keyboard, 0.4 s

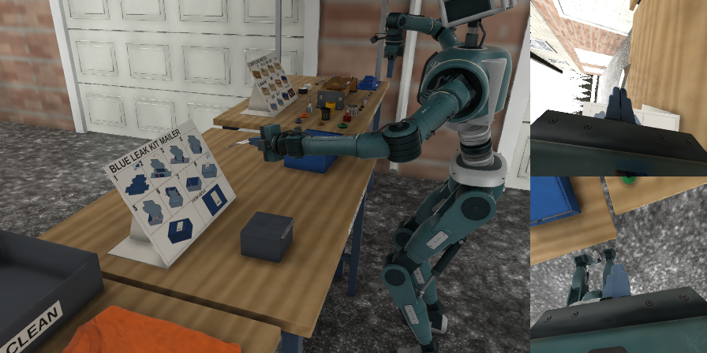R 511 347 1751, 0 100 1, 43 -1 90, 0. L -43 467 1292, -63 20 75, 13 98 -15, 0. Base. Camera 666, 0 42 91, 100 1 0

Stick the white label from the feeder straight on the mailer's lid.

L> d24 f3 w27 q2
